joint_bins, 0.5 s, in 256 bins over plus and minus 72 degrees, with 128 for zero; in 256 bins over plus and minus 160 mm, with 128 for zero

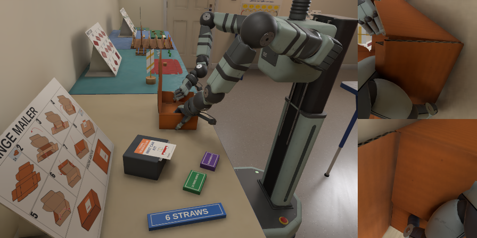R joints 100 36 27 115 -30 34 -156, 518 -118 831, 81 -11 -57, 10 99 -5, 0, tips 12 31 91, 16 42 92, 5 38 52, -8 36 47. L joints 112 22 13 103 -24 4 -118, 516 116 817, 50 -1 -87, 2 100 -1, 21, tips 12 -22 105, 17 -55 105, 3 -55 105, -11 -56 102. Torso joints 718. Base. Camera 608 930 1318, -10 -86 -50, -99 10 4

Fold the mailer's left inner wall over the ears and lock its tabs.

128 128 128 129 128 128 127 0 128 128 128 128 128 128 128 128 128 128 128 128 134 126 129 126 135 113 143 42 129 120 125 127 130 126 128 129 127 128 129 128 128 128 128 128
